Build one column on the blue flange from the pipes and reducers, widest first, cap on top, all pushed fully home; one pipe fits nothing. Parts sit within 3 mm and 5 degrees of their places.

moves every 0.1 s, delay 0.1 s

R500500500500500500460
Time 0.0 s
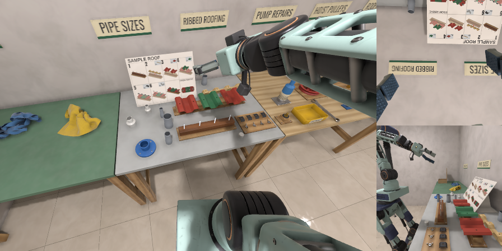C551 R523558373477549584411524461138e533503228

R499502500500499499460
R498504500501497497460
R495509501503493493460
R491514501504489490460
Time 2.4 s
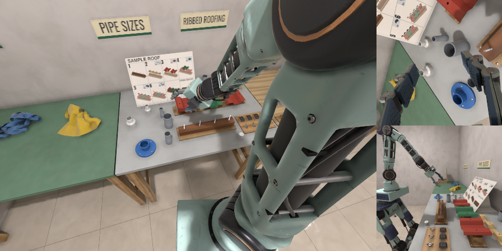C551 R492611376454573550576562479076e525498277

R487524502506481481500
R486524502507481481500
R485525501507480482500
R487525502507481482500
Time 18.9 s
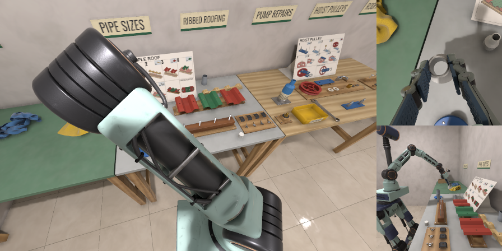C551 R421628385463584539572500569031e473525290

R534487451499499500500e536465471
R535490449
R533495453
R529502459499499499500
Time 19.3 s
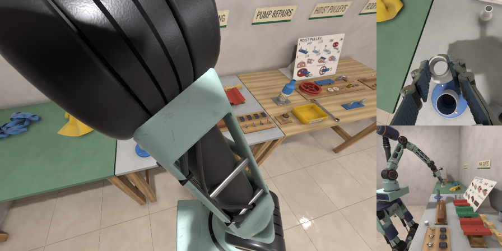C551 R435622364462584539571500570031e490509277

R522508469
R515511479
R508511489
R503510496
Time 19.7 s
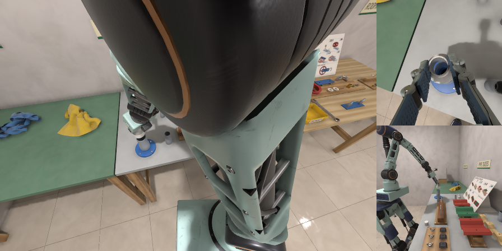C551 R443625352462584538571500571031e502503273

R501506499
hold
hold
R500501500
R499503501500500499500
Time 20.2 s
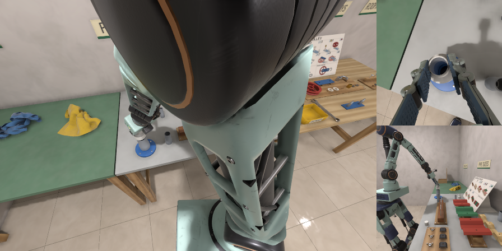C551 R444627351462585537571501571031e503503275

R499504501501500499500
R499505501501500499500
R500505501
R499505500
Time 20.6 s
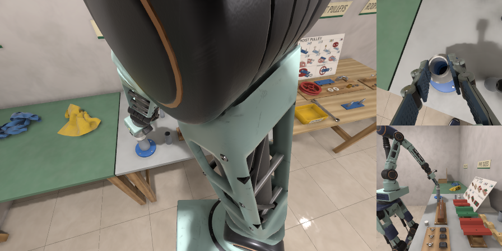C551 R443629352463585538571499571031e501504276

R499505500
R500506500
R500506500e499501505
R500505500e498502504
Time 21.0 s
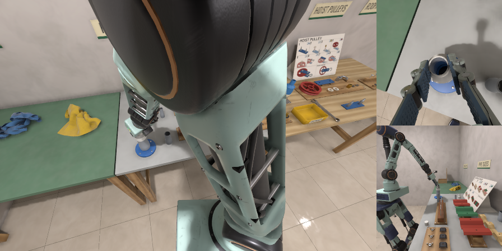C551 R443631352463585538571499571031e501504279

R500505500e498502504
R500506500
R500507500
R500508499
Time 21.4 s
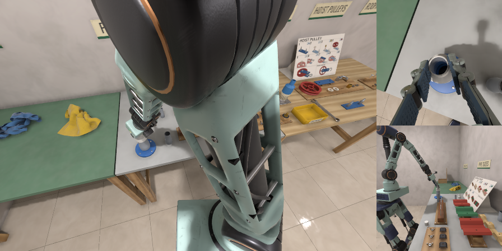C551 R443633352463585538571499571031e500505280

R500508499
R500507499e491504499
R500509500e491504501
R500511500e490505501
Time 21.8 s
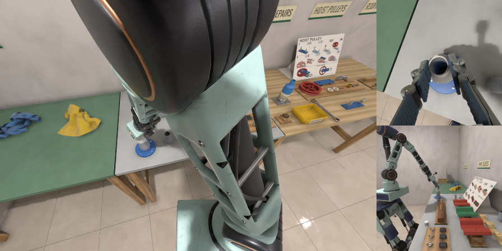C551 R443635352463584539571499571031e497506280

R500512500e488506500
R500512500e487506499
R500510500500500499500e489505500
R500512500
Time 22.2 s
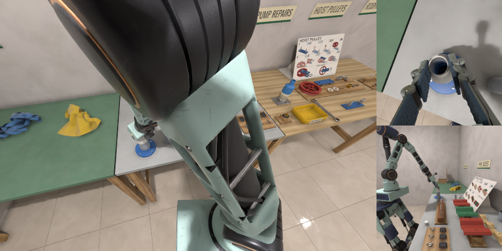C551 R443637352462584539571499571031e495507279

R500513500
R499501501499500500500
R499501501499500499500
hold
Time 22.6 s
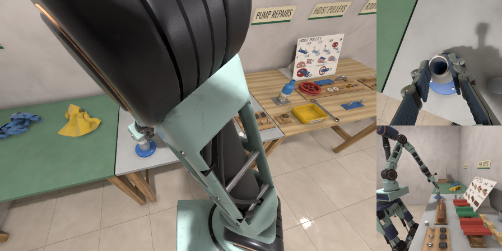C551 R443637352462584539571499570031e495507279

hold
hold
hold
R500500500
R500498500
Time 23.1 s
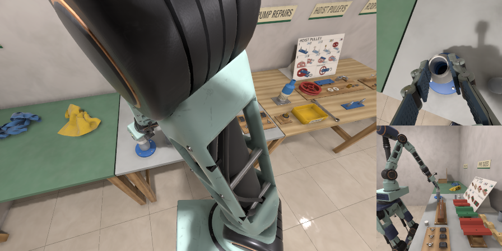C551 R443637352463584539571499570031e495507279

R500497500
hold
hold
hold
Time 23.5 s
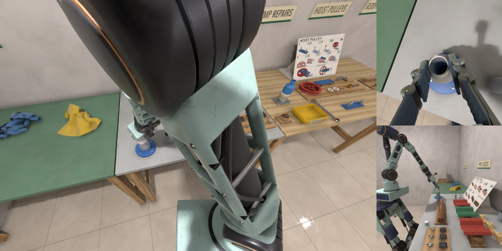C551 R443637352463584539571499570031e496506280

hold
R500500500
hold
hold
hold
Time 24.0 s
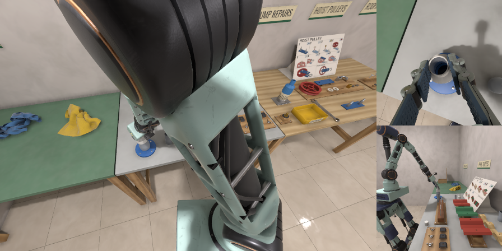C551 R443637352463584539571499570031e496507280

R500500500500500500529
hold
hold
hold
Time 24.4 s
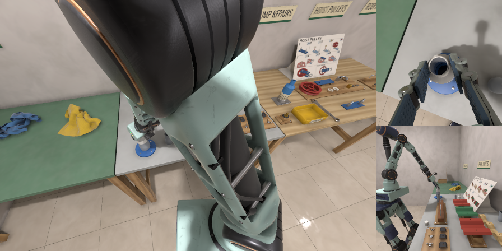C551 R443637352463584539571499570037e496507280

hold
hold
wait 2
R502495497
R504490496
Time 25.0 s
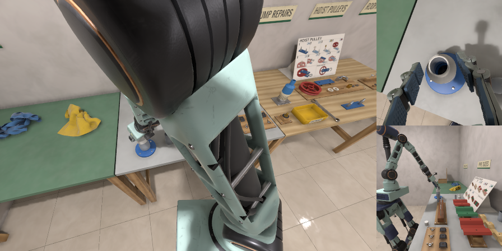C551 R443637352463584539571499570060e496507280

R506487495
R507487495
R507487494e519492494
R510487494499500499497
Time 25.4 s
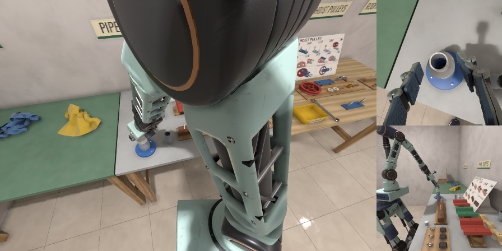C551 R445632350463584539571499570060e504503279

R518488494498501499500
R527492496497503498500
R536504504497505498500
R542517511497506497500
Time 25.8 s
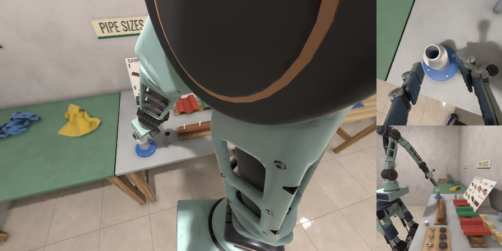C551 R453626347464585538572500569057e510500273

R543526516496506497500
R541530515496506497500
R534529514497505497500
R524523511498504498500
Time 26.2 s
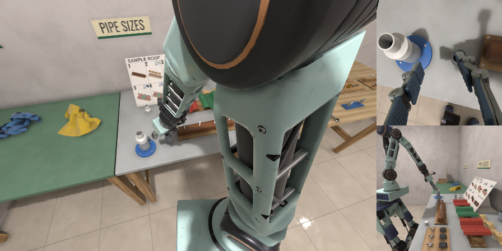C551 R471636353471589536578500562057e511502281

R513516508
R505510505500501499500
hold
R500501500
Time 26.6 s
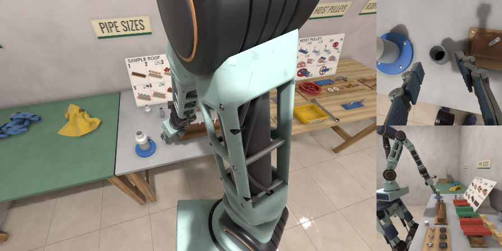C551 R478644357474590535580500559057e507505288

hold
hold
R498504501
R497509503
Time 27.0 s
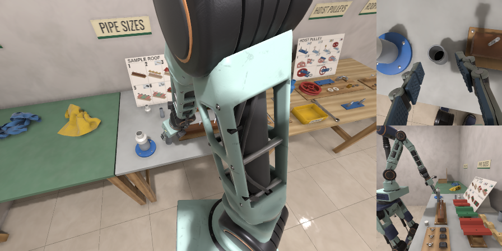C551 R478644357474590535580500559057e506505288

R495516506
R494522508500500500491
R494523508
R494520508
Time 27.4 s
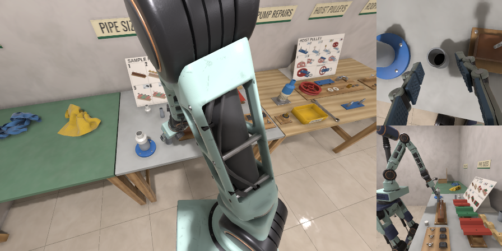C551 R476651359474590535580500559057e498510293

R496514505
R498508503
R499503501
hold
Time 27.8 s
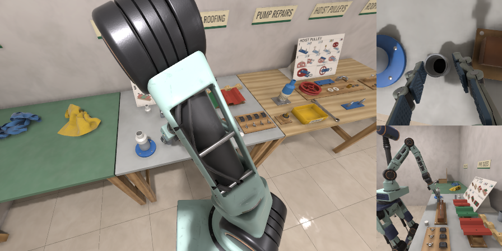C551 R474657361474590535581500559048e490515297

hold
R500500500500500500460
R500500500500500500460
R500500500500500500460
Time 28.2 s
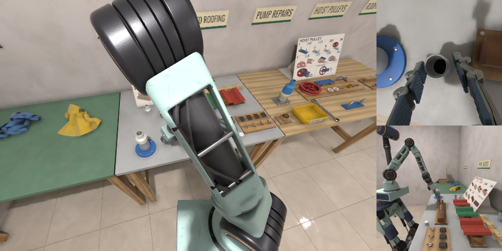C551 R474657361474590535580500559045e490516297

R500500500500500500466
hold
hold
hold
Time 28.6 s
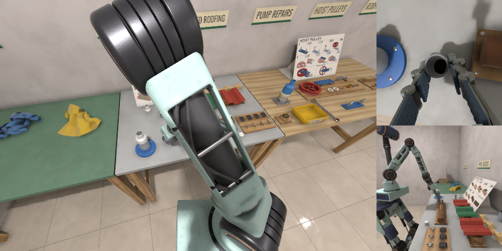C551 R474657361474590535580500559031e490516297

hold
R500494500
R500487500
R500476499
R500468499499500500500
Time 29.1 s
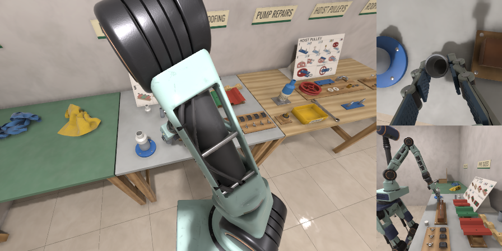C551 R474655361474590535580500559031e493514295

R499465500
R498467501
R496469500500499500500
R489466496500498500500
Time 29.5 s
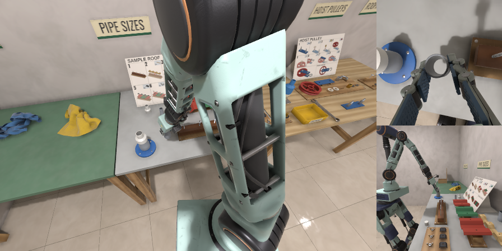C551 R473640361474590535580500559031e506505288

R480459493500497500500
R470460490500496500500e501494467
R460465488500495500500
R454472486500495499500
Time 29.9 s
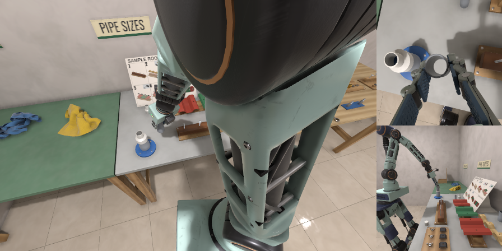C551 R465624359472590534578500563031e508501275

R456482486500495499500
R464493488500495500500
R475502492500496501500
R485507495
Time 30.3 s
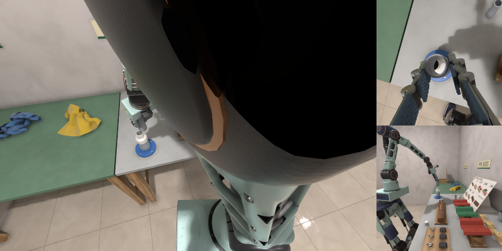C551 R447615353471590532573499569031e504502269

R494508498500499501500
R499505499
R500502500
hold
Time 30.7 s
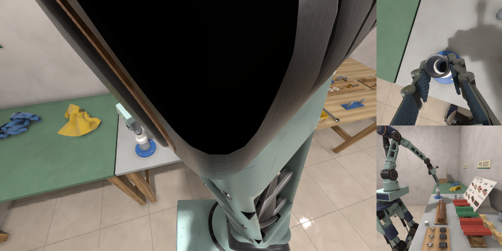C551 R443618352470590531571500570031e502503270

hold
hold
R500502501
R500504501
R500505501
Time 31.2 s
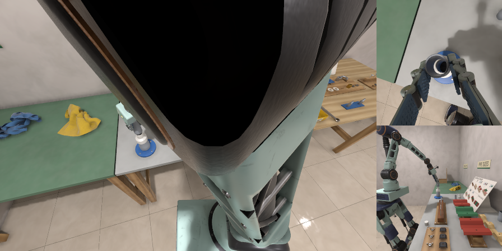C551 R443619352469590531571500570031e501503270

R500506500
R500506499
R500506500
R500505500
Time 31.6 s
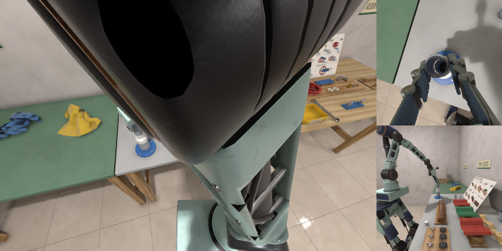C551 R443621352469590531571500570031e500503271

R500505500
R500505500
R500506500
R500506500
